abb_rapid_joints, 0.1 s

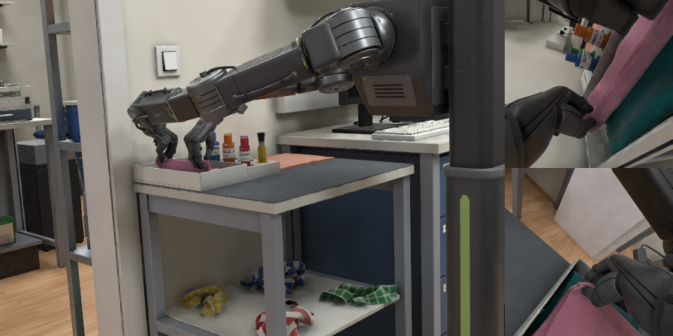R joints 75 -15 -80 36 95 -62 -47, 550 184 856, 0 -7 -100, -1 100 -7, 0, tips 14 38 102, 20 49 104, 6 49 104, -8 36 47, -18 35 43. L joints 67 27 -63 43 107 -51 -96, 719 186 858, 49 -5 -87, -13 98 -13, 0, tips 13 -39 102, 19 -49 105, 5 -47 104, -9 -36 47, -18 -35 43. Torso joints 679. Base. Camera -671 1260 1095, 69 -71 -15, -72 -69 -5
T_ROB_R: MoveAbsJ [75.3,-14.6,-80.3,35.8,94.6,-62.0,-47.4], vmax, fine, tool0;
T_ROB_R: g_MoveTo 0.0;
T_ROB_R: Set_thumb [13.5,38.2,101.6];
T_ROB_R: Set_index [19.6,48.7,104.4];
T_ROB_R: Set_middle [5.8,49.0,104.3];
T_ROB_R: Set_ring [-8.4,36.1,46.7];
T_ROB_R: Set_little [-18.1,35.2,42.9];
T_ROB_L: MoveAbsJ [67.5,26.9,-63.2,42.7,107.2,-50.6,-95.9], vmax, fine, tool0;
T_ROB_L: g_MoveTo 0.0;
T_ROB_L: Set_thumb [13.2,-38.5,101.8];
T_ROB_L: Set_index [19.5,-48.9,104.9];
T_ROB_L: Set_middle [4.9,-47.0,104.2];
T_ROB_L: Set_ring [-8.5,-35.8,47.0];
T_ROB_L: Set_little [-18.2,-34.8,42.6];
Set_torso [678.5];
Set_base [0.0,0.0,0.0];

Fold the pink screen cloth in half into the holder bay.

T_ROB_R: MoveAbsJ [77.0,-10.6,-81.7,42.4,96.1,-62.1,-44.1], vmax, fine, tool0;
T_ROB_R: Set_thumb [19.5,71.3,77.4];
T_ROB_R: Set_index [16.2,29.4,94.9];
T_ROB_R: Set_middle [3.5,29.5,93.1];
T_ROB_R: Set_ring [-8.9,35.5,46.8];
T_ROB_R: Set_little [-17.6,34.5,43.1];
T_ROB_L: MoveAbsJ [67.6,27.4,-62.0,44.7,108.3,-50.7,-94.3], vmax, fine, tool0;
T_ROB_L: Set_thumb [18.8,-71.9,77.5];
T_ROB_L: Set_index [16.0,-28.1,93.9];
T_ROB_L: Set_middle [3.9,-28.0,92.9];
T_ROB_L: Set_ring [-9.0,-35.3,47.4];
T_ROB_L: Set_little [-17.7,-34.0,43.2];
Set_torso [677.7];
